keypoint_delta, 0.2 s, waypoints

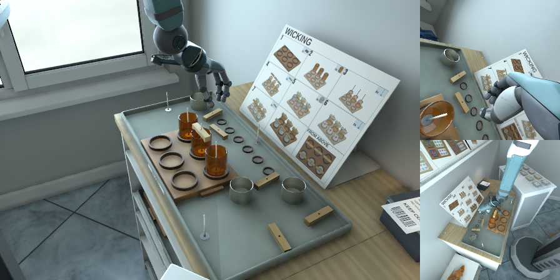R 14 489 866, 18 98 -9, 66 -5 75, 21, tips 15 29 124, 21 65 125, 4 65 125. Camera 627, 0 58 81, 100 0 0

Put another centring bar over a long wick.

R504544524508497488508498500t500501500i500500500m500500500
